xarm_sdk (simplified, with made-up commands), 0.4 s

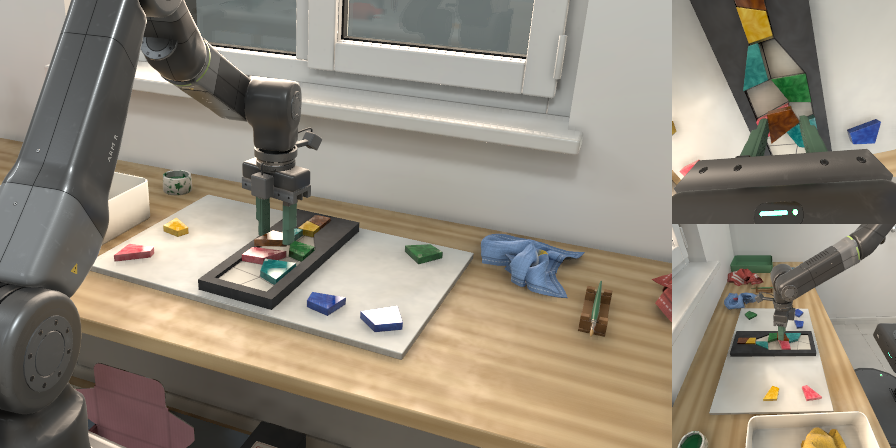R 645 52 75, 0 0 -100, -14 -99 0, 43. Base. Camera -330 -565 605, 81 42 -41, 47 -88 3
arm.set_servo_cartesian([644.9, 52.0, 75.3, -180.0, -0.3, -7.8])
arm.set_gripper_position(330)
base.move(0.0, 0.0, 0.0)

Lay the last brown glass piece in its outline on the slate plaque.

arm.set_servo_cartesian([639.1, 25.2, 65.1, -179.9, -0.2, -22.6])
arm.set_gripper_position(253)
